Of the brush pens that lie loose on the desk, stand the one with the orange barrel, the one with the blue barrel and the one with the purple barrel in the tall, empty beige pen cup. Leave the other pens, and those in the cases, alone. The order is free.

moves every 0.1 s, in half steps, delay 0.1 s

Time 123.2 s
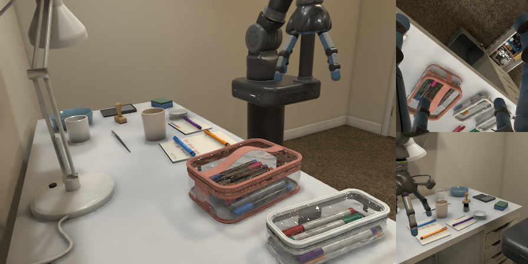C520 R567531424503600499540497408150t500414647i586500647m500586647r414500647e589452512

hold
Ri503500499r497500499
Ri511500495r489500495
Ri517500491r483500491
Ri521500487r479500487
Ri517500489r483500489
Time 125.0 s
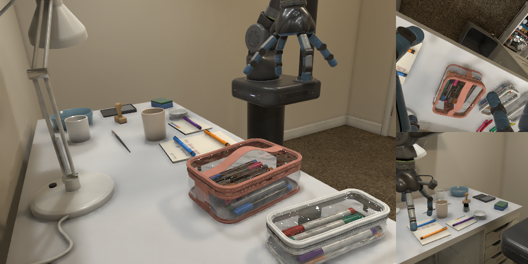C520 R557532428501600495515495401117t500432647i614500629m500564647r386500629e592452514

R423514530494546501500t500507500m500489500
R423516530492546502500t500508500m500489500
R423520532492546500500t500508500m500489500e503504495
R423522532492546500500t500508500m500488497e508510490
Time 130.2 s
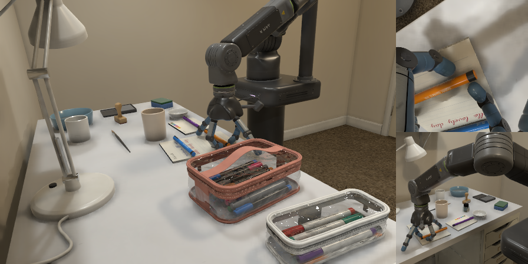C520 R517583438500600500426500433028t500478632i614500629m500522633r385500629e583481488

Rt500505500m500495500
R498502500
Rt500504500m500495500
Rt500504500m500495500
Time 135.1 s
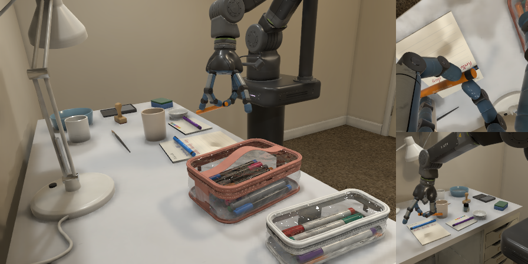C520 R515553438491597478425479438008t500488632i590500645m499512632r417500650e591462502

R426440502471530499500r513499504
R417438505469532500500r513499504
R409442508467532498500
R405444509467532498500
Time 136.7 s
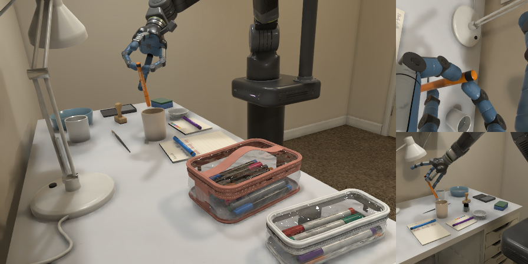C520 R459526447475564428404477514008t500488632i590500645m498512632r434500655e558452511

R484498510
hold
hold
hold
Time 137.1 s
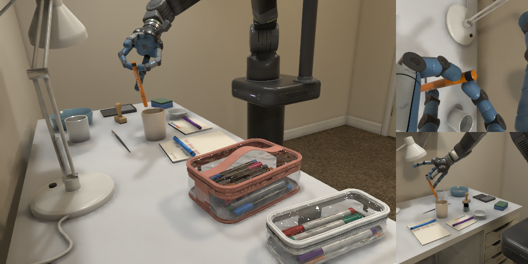C520 R456526449474561425404480518008t500488632i590500645m498512632r434500655e555452512

hold
R501506496503502495500
R500514494508504492500
R503530497510504489500
R507548504510504489500
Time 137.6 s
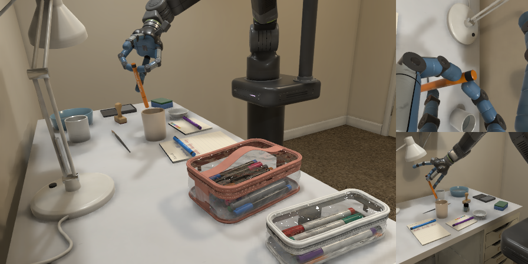C520 R456527448474563427403483519008t500488632i590500645m498512632r434500655e555452511

R510564516
R512574524e491518482
R511578528
R511580528
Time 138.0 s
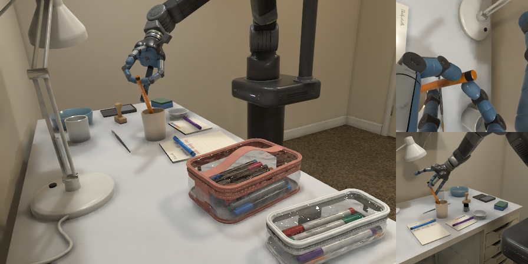C520 R457536450476567429403486520008t500488632i590500645m498512632r434500655e554455508

R509570527
R508560523
R507544519
R505532511
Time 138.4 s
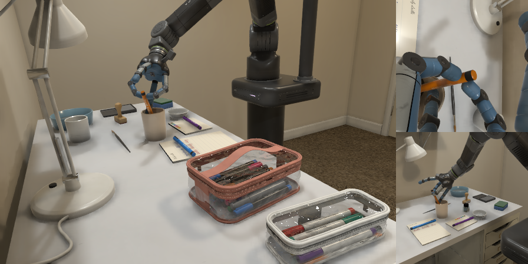C520 R459548454476567430403486520008t500488632i590500645m498512632r434500655e551458506

R502520508
hold
hold
hold
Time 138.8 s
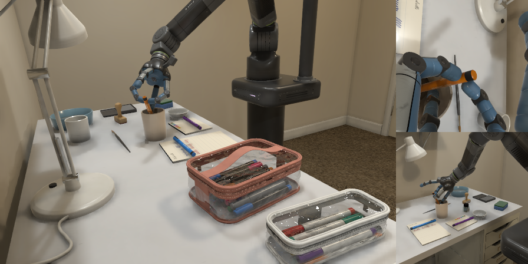C520 R459552456476567430403486520008t500488632i590500645m498512632r434500655e550459505

hold
Rt500491499m500505499r499500500
Rt500491501m501507502r499500500
Rt500491501m502510506r499500500
Rt500491504m501510505r500501500
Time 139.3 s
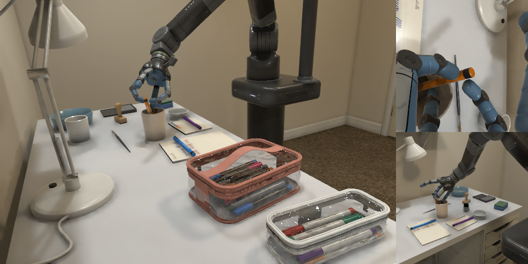C520 R459552456476567430403486520017t500482632i590500645m499515632r434500655e550459505

Rt500495504m501508504r501500500
Rm500505503
Rt500500502m500502503
Rt500498503
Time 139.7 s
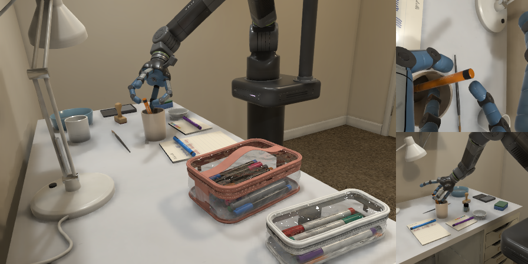C520 R459552456476567430403486520034t500475637i590500645m500525638r437501656e550459505

Rt500493507m500501502r496500499
Rt500494506m500501502
Rt500494505m500502502
Rt500496503m500502502
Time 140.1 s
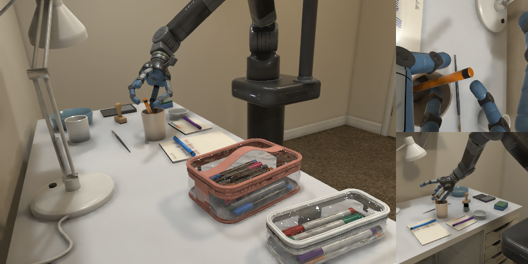C520 R459552456476567430403486520041t500469643i590500645m500527641r439501656e550459505

Rm500502502
Rm500502502
R501492504t500499501m500502503
R504478507m500502502
R506454515m500503502e519474520
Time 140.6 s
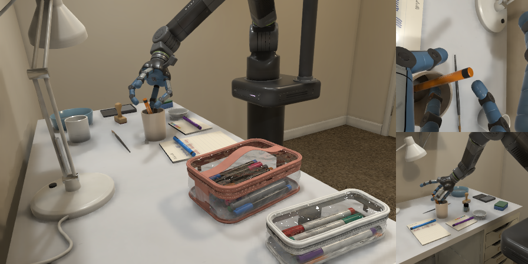C520 R460552456476567430403486520050t500465647i590500645m500530645r439501656e550459505

R508432523m500503502e529462532
R509414529e534454543
R510408531e534450553
R509412529e532454554
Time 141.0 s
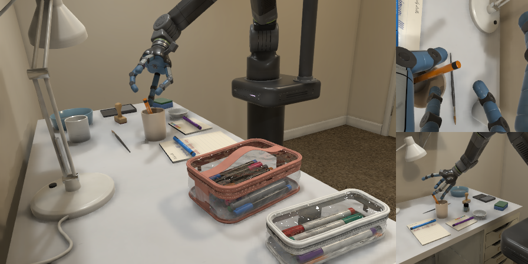C520 R461541460476567430403486520053t500464647i590500645m500534647r439501656e554453510

R508422525e527462549
R507444519
R503468512
hold
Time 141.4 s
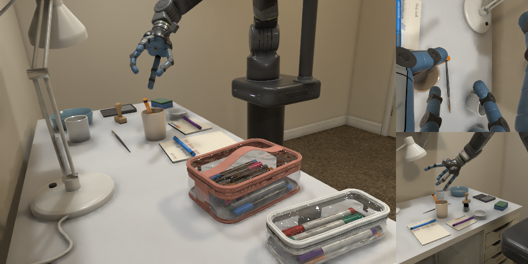C520 R462529464476567430403486520053t500464647i590500645m500534647r439501656e559447518

hold
hold
hold
R506480492505498503500t500497493i525500484m500505493r458499482
R513458484512492505500t500501489m500499487r447499473
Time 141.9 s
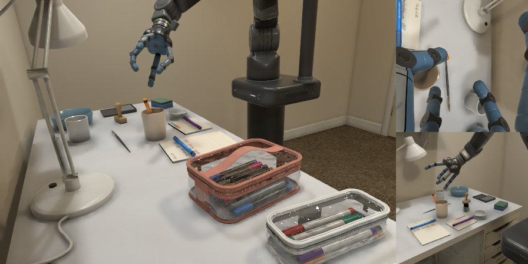C520 R462528464476567430403486520053t500464647i590500645m500534647r438501656e559446519

R524432471519486510500t500504487m500498487
R532420463526480514500t500509492m500493492
R542426452531476515500m500490497e550498496
R546440445534474514500t500505499m500494499e554520462
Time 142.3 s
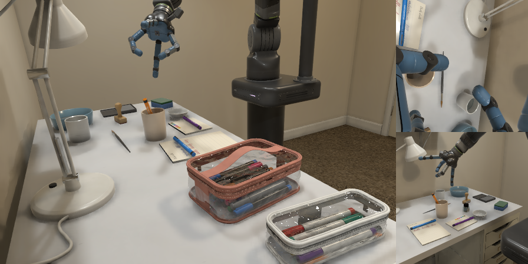C520 R466519461477572434403480512047t500468634i614500630m500531633r392500635e564444522

R551464440534472514500t500503500m500495500e555542432
R554486437534472514500t500504500m500497500e552554421
R556512436534470512500t500498501m500499500e542552430
R554534437533470510500t500500498i498500502m500493497r497500498e531548443
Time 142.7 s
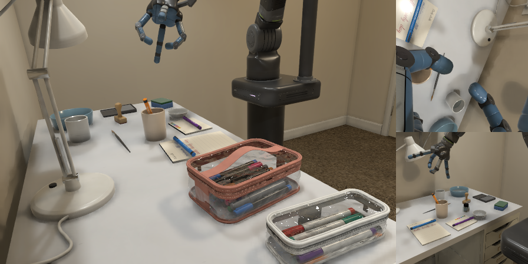C520 R475512451480582447405470490032t500475633i615500629m500523633r389500632e573448514

R553556439531470509500t500503499i501500500m500499500r496500497
R551576442531470509500t500504498i499500501m500497498
R548594447531470507500t500506498i497500503m500494497r501500501
R545608449528470505500t500501501i500500499m500501501r499500499
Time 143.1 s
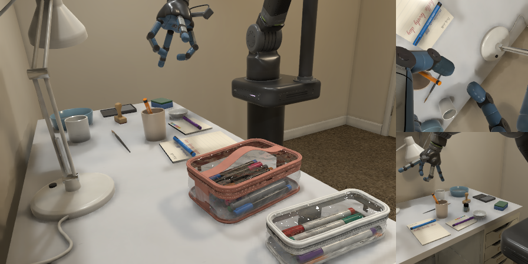C520 R484521441483590460410469468027t500477632i614500630m500520631r387500630e577456505

R537616458526470504500t500501500i501500499m500499500r499500499
R532620463523472502500t500499502i503500497m500504503r498500498
R526624471523474500500r498500498
R520624474521476501500r497500497
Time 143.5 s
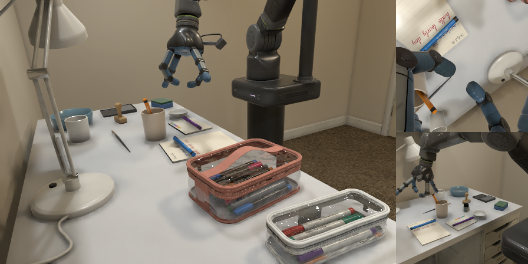C520 R489538435486594470417472451025t500479632i614500630m500519631r388500631e578465497

R514612482517480502500
R511594487513484501500m500501500
R508572492510488499500
R505554495
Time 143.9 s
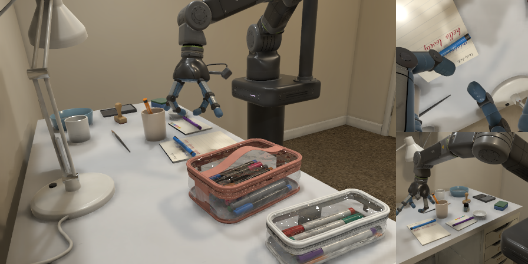C520 R493558432489597480425478438028t500478633i615500629m500522633r388500631e576474490

R501532498504496499500
hold
R500504500
hold
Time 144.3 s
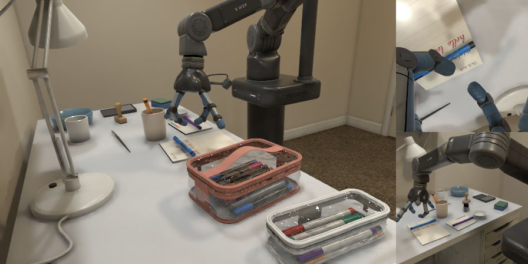C520 R493564431490598482426480436028t500478633i615500629m500522633r388500631e575478488

hold
R498514490506500499500
R495530481511500495500
R491554471522500488500
R490570469527500483500
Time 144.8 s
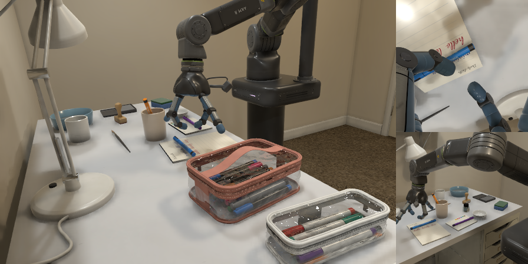C520 R493566429491599485426484435028t500478633i615500629m500522633r388500631e574480487

R492576477527500485500
R497570486520500489500
R499554494
R499540496503500497500
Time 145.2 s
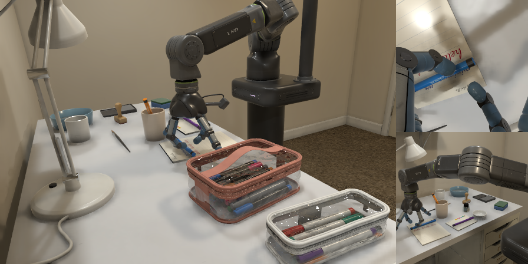C520 R492577426498600499425498434028t500478633i615500629m500522633r388500631e563493482

R500524498
hold
hold
hold
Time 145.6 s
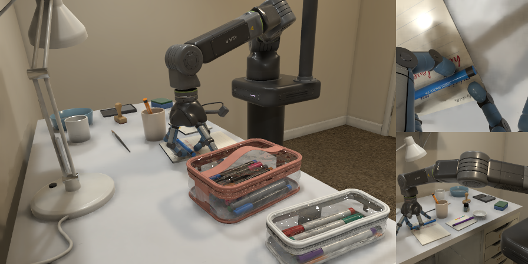C520 R492582426500600500425500434028t500478633i615500629m500522633r388500631e561497482

hold
R500504500
R498508500500502498500
R498512500
R498514500
R500516500500500500500
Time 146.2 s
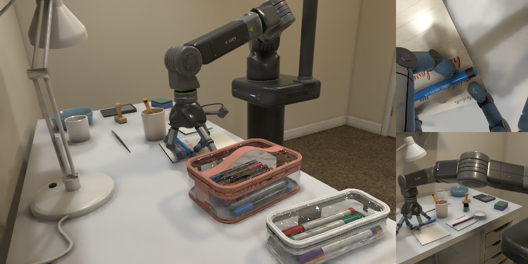C520 R492583426500600500425500434028t500478633i615500629m500522633r388500631e560497482

R500500500
hold
hold
hold
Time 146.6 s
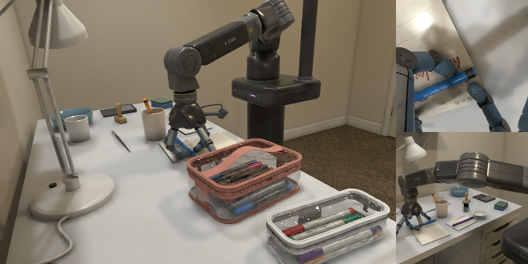C520 R491583426500600500425500434027t500478633i615500629m500522632r388500631e560498482

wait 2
Rt500503500m500497500r498500498
Rt500505500m500495500
R502502501
Rt500504500m500495500
R502504500t500504500m500495500
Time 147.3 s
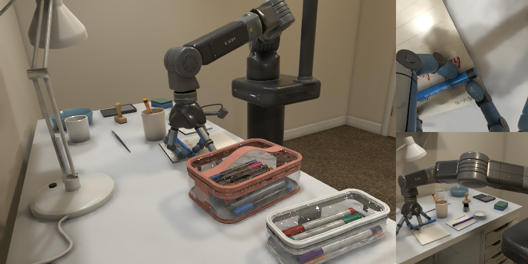C520 R492583426500600500425500434020t500483633i615500629m500518632r388500632e560498482

Rt500504500m500495500
Rt500504500m500495500
R500502500t500500499i499500501m500499499
Rt500502498i496500504m500496497r500500499
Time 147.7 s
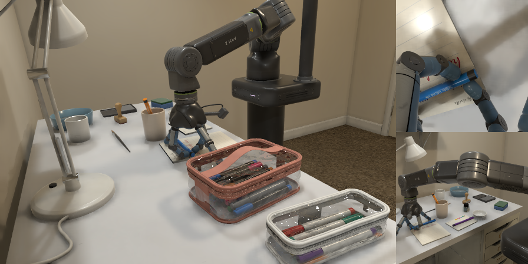C520 R492583426500600500425500434011t500486633i615500629m500514633r388500632e561498482

Rt500503497i494500505m500495496r504500503
Ri494500505m500494497r506500505
R500502500i494500505m500495497r507500505
Ri494500505r507500505
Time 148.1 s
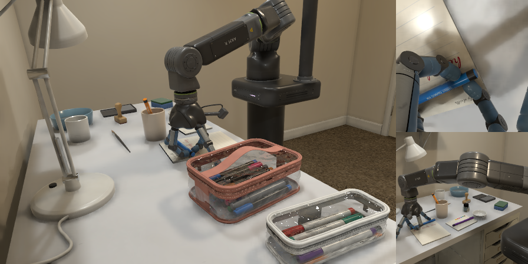C520 R492583426500600500425500434011t500486632i610500633m500513632r391500634e561498482

Ri493500505
Ri494500504
hold
Ri495500503
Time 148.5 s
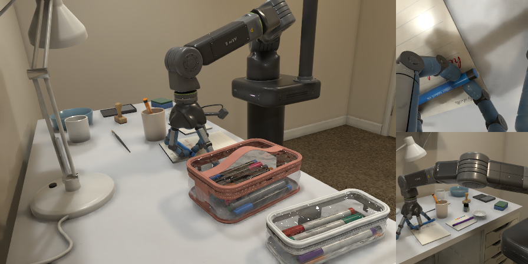C520 R492583426500600501425500434010t500486632i603500639m500513631r392500635e561498481

Ri494500504
hold
R500500500
R500492500i497500502m500496498
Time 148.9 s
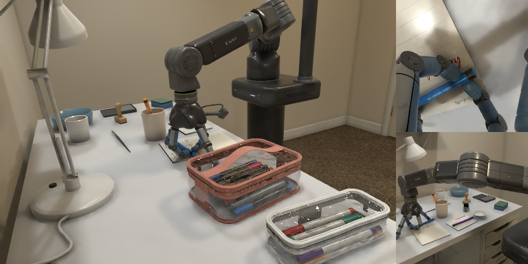C520 R492583426500600500425500434010t500487631i601500640m500512631r392500635e561498482

R500478500
R500464500r507500505
R500442500496500501500r507500504
R500422500491500504500r506500504
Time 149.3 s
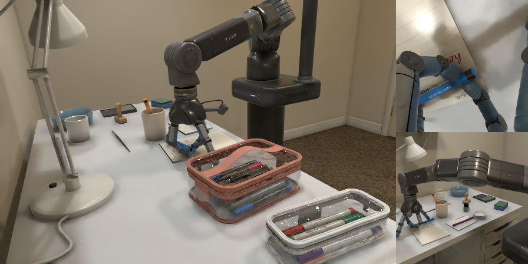C520 R492580426500600500425500434009t500487631i598500642m500512631r398500639e561496482

R500406502486500510500t500503499r505500503
R502398501481500513500r505500502
R503404503479500514500r502500501
R501416504479500514500t500503498r502500501
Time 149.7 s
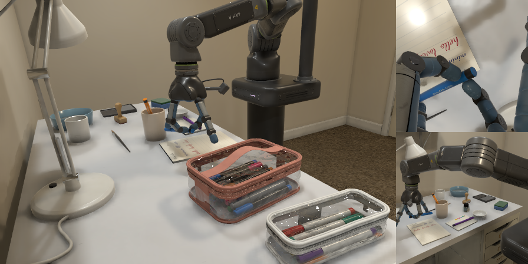C520 R492565426495600492425491435008t500487632i598500642m500512631r405500643e566487484

R501442504484500510500r504500502
R500468502r503500501
R500488500
R500496500498500500500t500504498r502500501
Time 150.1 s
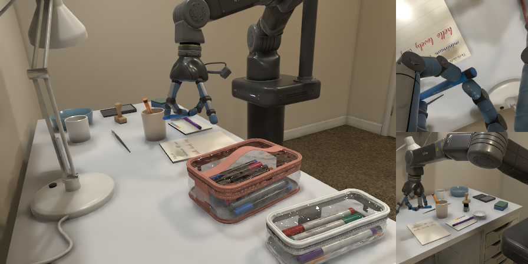C520 R492555426490598483426481436008t500487632i598500642m500512631r408500644e572478488

R500500500
hold
Rm500496498r501500500
Rr504500502
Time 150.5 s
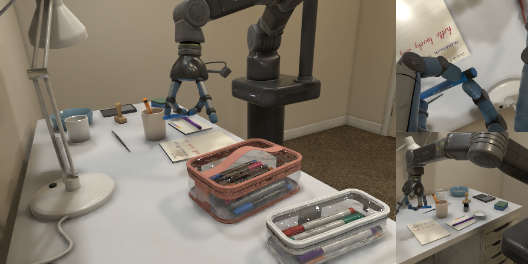C520 R492555426490598482426481436008t500488632i598500642m500512631r409500645e573478488

Rr505500502
hold
Rr505500502
Rr505500502
Rr505500502
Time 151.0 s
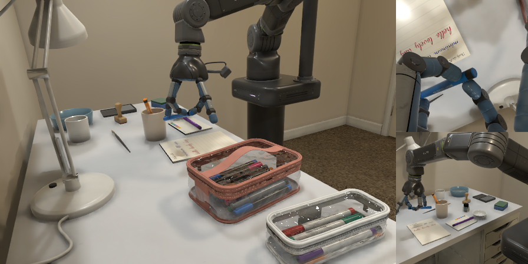C520 R492555426490598482426481436008t500488632i598500642m500512632r413500646e573478488

Rr505500502
Rr505500502
hold
hold
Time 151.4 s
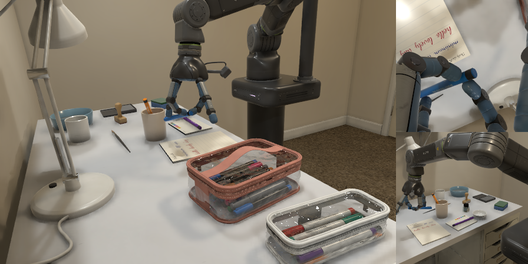C520 R492555426490598482426481436008t500488632i598500642m500512632r418500648e573478488

R494484501494506501500r513499504
R486466503488512501500r513499503
R474442511478520502500r513499503
R463428518471526501500r513498502
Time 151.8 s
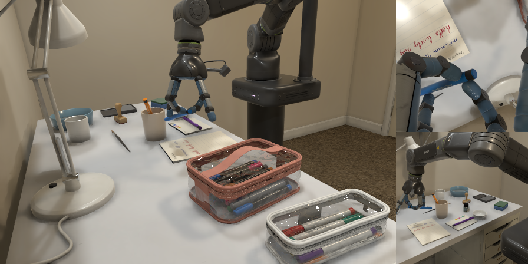C520 R491553426489597480424479438008t500488632i598500642m499512632r427500651e573477489

R455422528465530501500r513498502
R453424533463530499500r514498501
R448430540462530497500
R445436545462530497500
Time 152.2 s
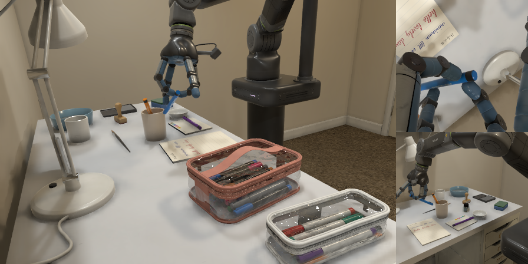C520 R484541429485592465416469455008t500488632i598500642m499512632r440499653e573468494

R444444549464530495500
R443450553461530493500
R444456557461528491500
R445462561460528489500e471460542
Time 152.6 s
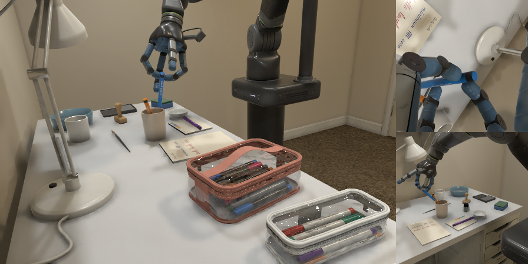C520 R475531436480584449409465478009t500488632i598500642m499512632r444499653e571459501

R446470565460526489500e467466539
R446478565460526487500
R447486567460524487500
R451492566462522487500
